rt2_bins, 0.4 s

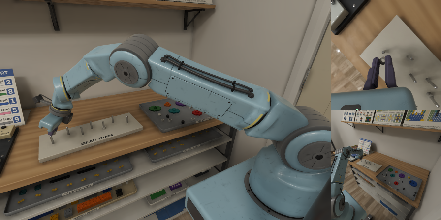R 617 530 86, 23 42 -88, 88 -48 0, 14. Camera -67 413 455, 79 -42 -45, -47 -88 1

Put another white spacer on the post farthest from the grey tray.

0 132 134 126 128 128 128 255
